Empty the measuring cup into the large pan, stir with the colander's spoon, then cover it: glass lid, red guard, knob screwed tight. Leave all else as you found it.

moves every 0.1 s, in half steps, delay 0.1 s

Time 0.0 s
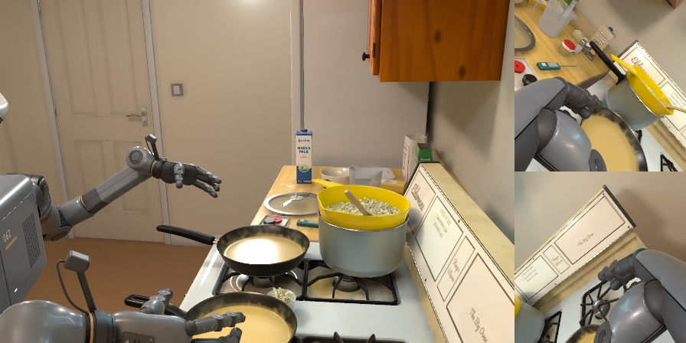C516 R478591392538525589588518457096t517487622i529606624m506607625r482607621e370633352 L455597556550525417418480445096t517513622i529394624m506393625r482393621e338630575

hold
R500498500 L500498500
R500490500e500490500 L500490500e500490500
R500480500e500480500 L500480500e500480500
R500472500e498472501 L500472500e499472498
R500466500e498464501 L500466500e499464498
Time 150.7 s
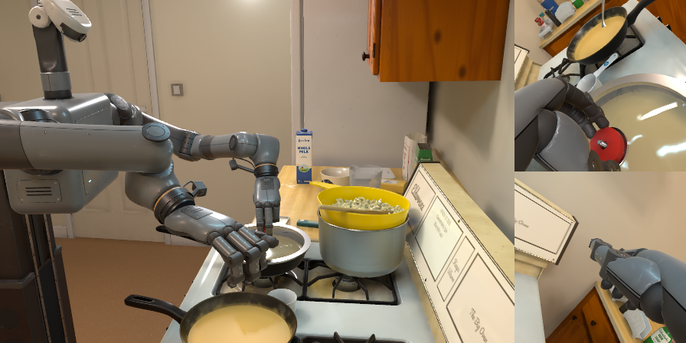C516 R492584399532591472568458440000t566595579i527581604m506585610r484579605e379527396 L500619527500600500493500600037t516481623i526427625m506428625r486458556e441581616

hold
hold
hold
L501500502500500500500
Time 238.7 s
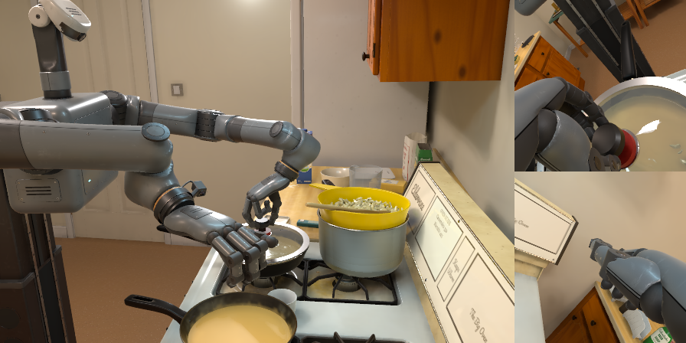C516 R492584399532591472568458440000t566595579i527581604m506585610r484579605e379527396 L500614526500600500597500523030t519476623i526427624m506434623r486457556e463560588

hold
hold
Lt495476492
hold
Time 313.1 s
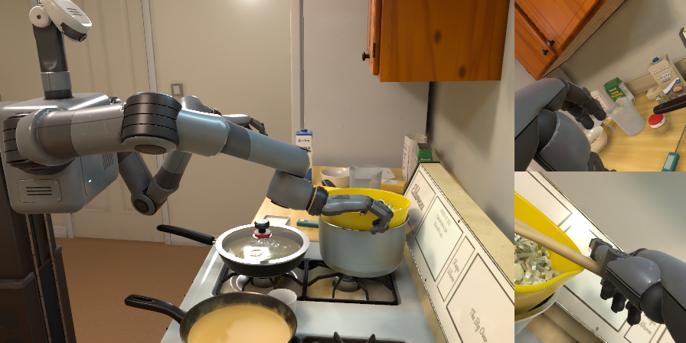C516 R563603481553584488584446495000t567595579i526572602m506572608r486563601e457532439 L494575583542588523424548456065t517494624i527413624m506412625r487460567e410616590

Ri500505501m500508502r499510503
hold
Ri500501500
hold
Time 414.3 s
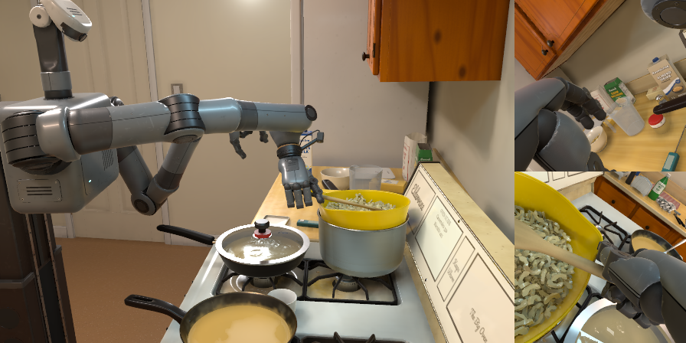C516 R528603525515599506496507400000t557600578i525551575m506550569r486548566e460538488 L494576583542588523424548456065t517494624i527413624m506412625r487460567e410616590

Ri500500499m500500499
Ri500500499r500500499
Rm500500499
Ri500500499m500500499r500500499
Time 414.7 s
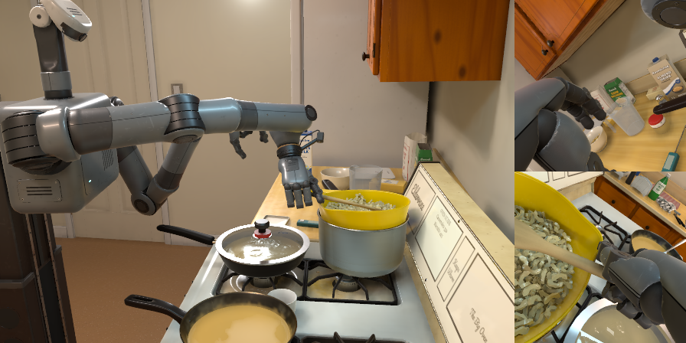C516 R528603525515599506496507400000t557600578i525551574m506550568r486548565e460538488 L494576583542588523424548456065t517494624i527413624m506412625r487460567e410616590

Rr500500499
Ri500500499m500500499
hold
Ri500500499
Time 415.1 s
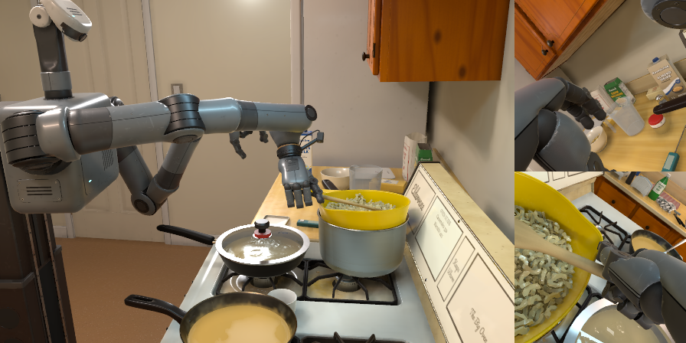C516 R528603525515599506496507400000t557600578i525551573m506550567r486548564e460538488 L494576583542588523424548456065t517494624i527413624m506412625r487460567e410616590

Ri500500498
hold
Ri500500498m500500498r500500498
Ri500500498
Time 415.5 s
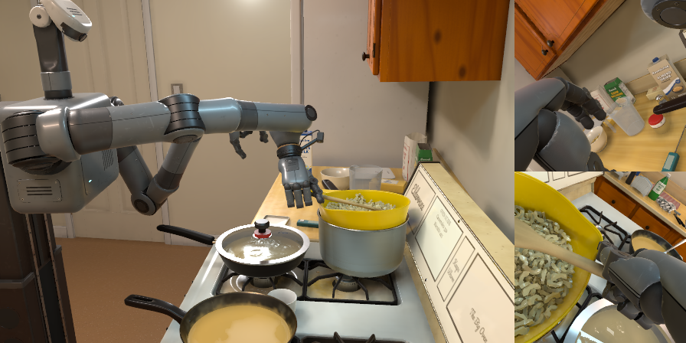C516 R528603525515599506496507400000t557600578i525551572m506550566r486548564e460538488 L494576583542588523424548456065t517494624i527413624m506412625r487460567e410616590

Ri500500498m500500498
Ri500500498m500500498r500500498
Ri500500498m500500498
Ri500500498m500500498
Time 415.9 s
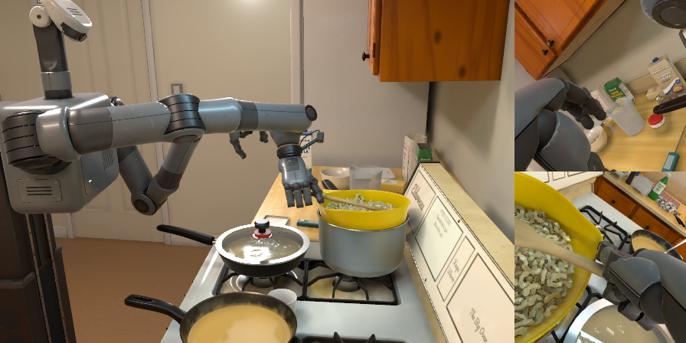C516 R528603525515599506496507400000t557600578i525550570m506549565r486548562e460538488 L494576583542588523424548456065t517494624i527413624m506412625r487460567e410616590

Ri500500498m500500498r500500498
Ri500500498m500500498
Ri500500498m500500498
Ri500500498m500500498r500500498
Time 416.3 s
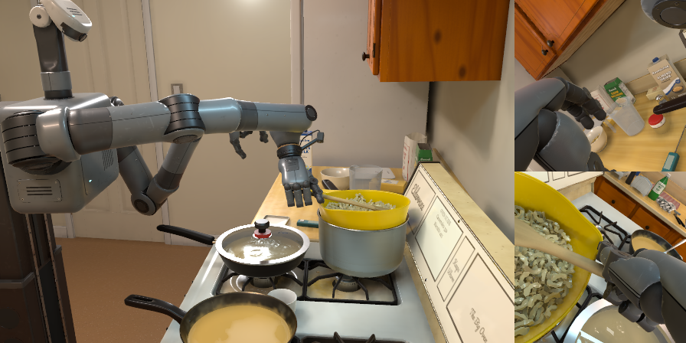C516 R528603525515599506496507400000t557600578i525550568m506548563r486547561e460538488 L494576583542588523424548456065t517494624i527413624m506412625r487460567e410616590

Ri500500498
Ri500500498m500500498
Ri500500498r500500498
Rm500500498
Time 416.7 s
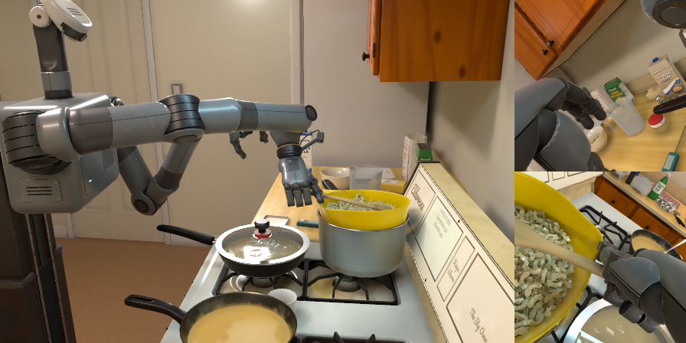C516 R528603525515599506496507400000t557600578i525549566m506547562r486547560e460538488 L494576583542588523424548456065t517494624i527413624m506412625r487460567e410616590

Ri500500498
Rm500501498r500500498
Ri500500498m500501498
hold
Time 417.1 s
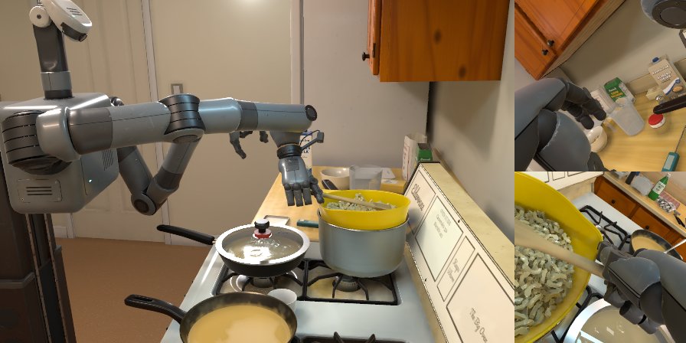C516 R528603525515599506496507400000t557600578i525548565m506547560r486546559e460538488 L494576583542588523424548456065t517494624i527413624m506412625r487460567e410616590

Ri500500498m500501498r500500498
hold
Ri500500498m500501498
Rm500501498r500500498
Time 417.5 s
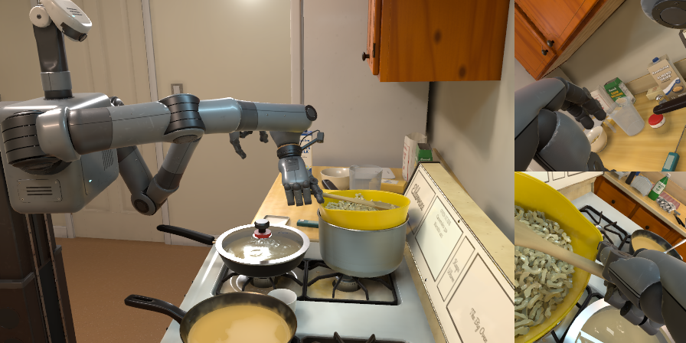C516 R528603525515599506496507400000t557600578i525548564m506546559r486545557e460538488 L494576583542588523424548456065t517494624i527413624m506412625r487460567e410616590

Ri500500498
Rm500501498
Rm500501498r500501498
Ri500500498m500501498
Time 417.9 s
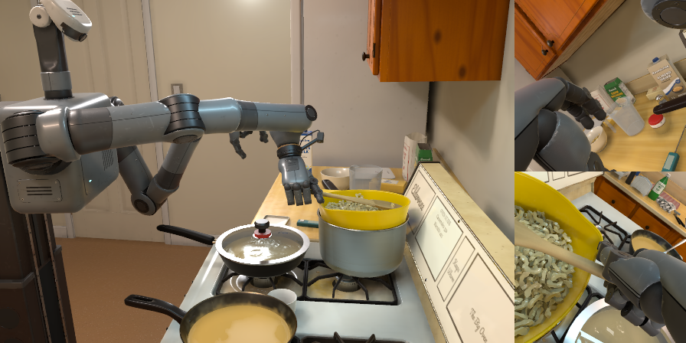C516 R528603525515599506496507400000t557600578i525547563m506546558r486544556e460538488 L494576583542588523424548456065t517494624i527413624m506412625r487460567e410616590

Rm500501498
Rm500501498
Ri500500498m500501498r500501498
Rm500501498
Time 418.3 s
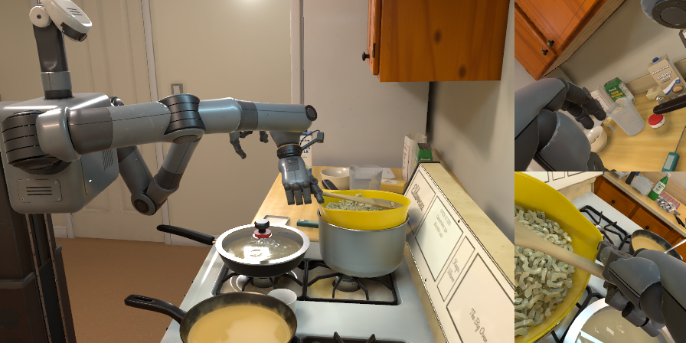C516 R528603525515599506496507400000t557600578i525546562m506545557r486544556e460538488 L494576583542588523424548456065t517494624i527413624m506412625r487460567e410616590

Rm500501498
Ri500500498m500501498r500501498
Rm500501498
Rm500501498
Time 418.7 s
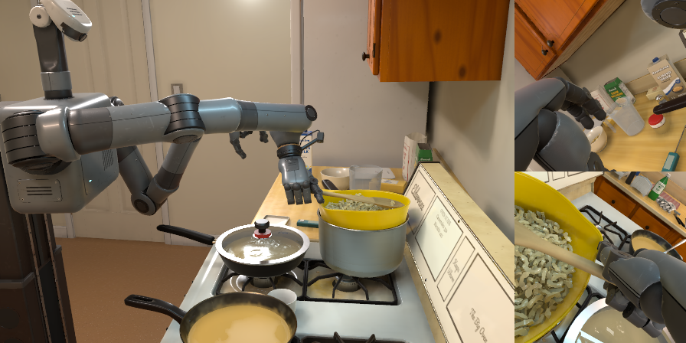C516 R528603525515599506496507400000t557600578i525545560m506545555r486544554e460538488 L494576583542588523424548456065t517494624i527413624m506412625r487460567e410616590

Ri500501498m500501498r500501498
hold
hold
Ri500501498r500501498
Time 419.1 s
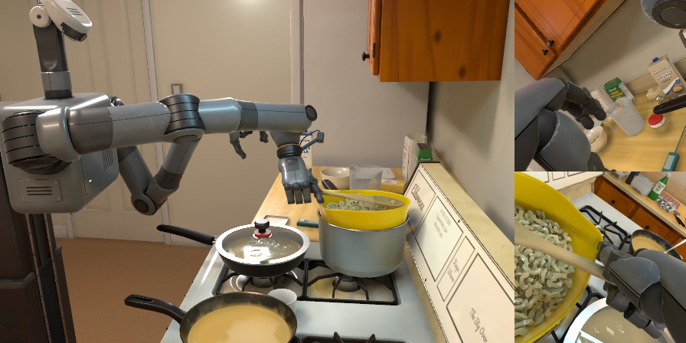C516 R528603525515599506496507400000t557600578i525545559m506544554r486543553e460538488 L494576583542588523424548456065t517494624i527413624m506412625r487460567e410616590

hold
hold
Ri500501498r500501498
hold
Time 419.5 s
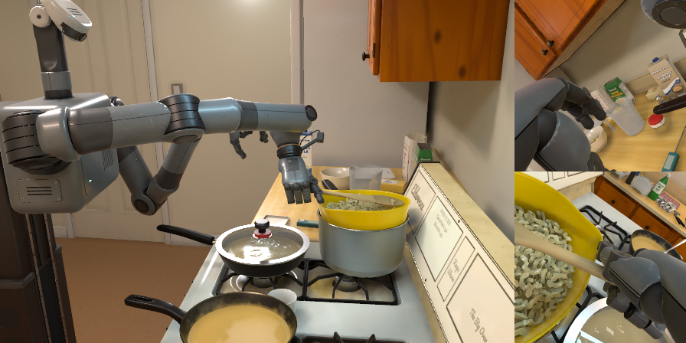C516 R528603525515599506496507400000t557600578i525545558m506544554r486543553e460538488 L494576583542588523424548456065t517494624i527413624m506412625r487460567e410616590

hold
Rr500501498
hold
hold
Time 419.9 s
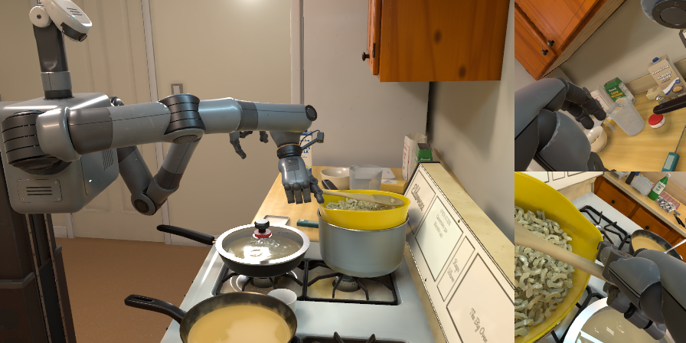C516 R528603525515599506496507400000t557600578i525545558m506544554r486543551e460538488 L494576583542588523424548456065t517494624i527413624m506412625r487460567e410616590

Rr500501498
hold
hold
Rr500501498
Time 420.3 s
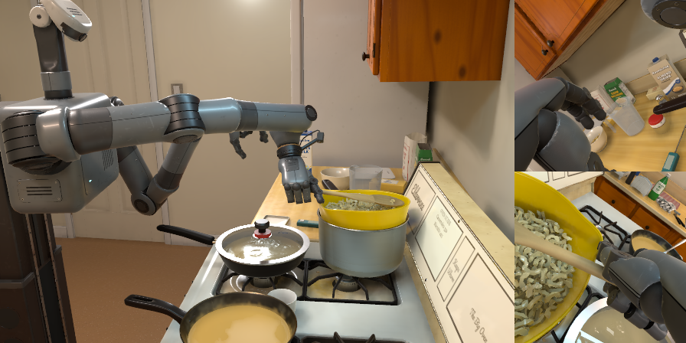C516 R528603525515599506496507400000t557600578i525545558m506544554r486542550e460538488 L494576583542588523424548456065t517494624i527413624m506412625r487460567e410616590

hold
hold
Rr500501498
hold
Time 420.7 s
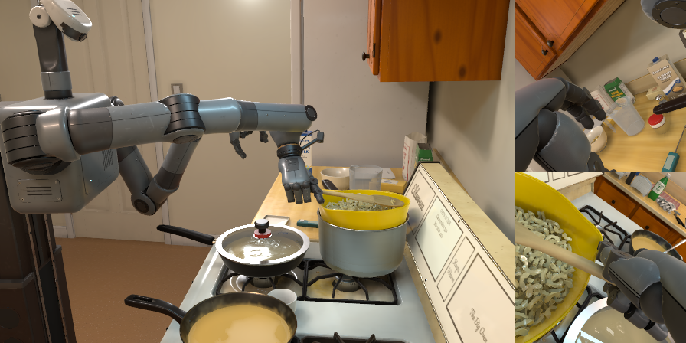C516 R528603525515599506496507400000t557600578i525545558m506544553r486542550e460538488 L494576583542588523424548456065t517494624i527413624m506412625r487460567e410616590

hold
Rr500501498
hold
hold
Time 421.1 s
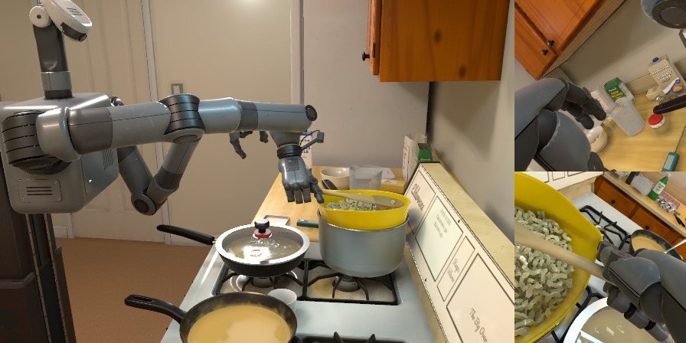C516 R528603525515599506496507400000t557600578i525545558m506544553r486542548e460538488 L494576583542588523424548456065t517494624i527413624m506412625r487460567e410616590

hold
Rr500501498
hold
hold
